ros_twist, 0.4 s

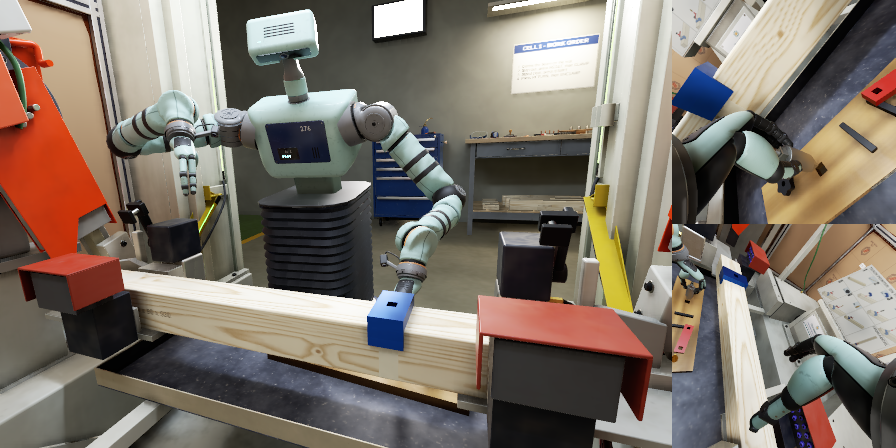R 527 -111 798, -1 0 -100, 82 58 -1, 81, tips 13 -10 103, 18 89 104, 3 90 105. L 504 339 485, 0 1 -100, -99 17 0, 19, tips 13 -23 104, 18 -54 105, 3 -55 105. Base. Camera 1166 414 870, -93 -29 -21, -28 96 -4

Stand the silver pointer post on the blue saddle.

right_twist: {linear: {x: 0.000, y: 0.000, z: 0.000}, angular: {x: 0.00, y: 0.00, z: 0.00}}
right_gripper: {position: 0.081}
right_thumb: {thumb_x: 0.000, thumb_y: 0.000, thumb_z: 0.000}
right_index: {index_x: 0.000, index_y: 0.000, index_z: 0.000}
right_middle: {middle_x: 0.000, middle_y: 0.000, middle_z: 0.000}
left_twist: {linear: {x: 0.050, y: 0.004, z: 0.241}, angular: {x: 0.00, y: 0.00, z: 0.06}}
left_gripper: {position: 0.004}
left_thumb: {thumb_x: 0.000, thumb_y: -0.009, thumb_z: -0.003}
left_index: {index_x: 0.001, index_y: 0.005, index_z: -0.001}
left_middle: {middle_x: 0.000, middle_y: 0.003, middle_z: -0.001}
cmd_vel: {linear: {x: 0.000, y: 0.000}, angular: {z: 0.000}}
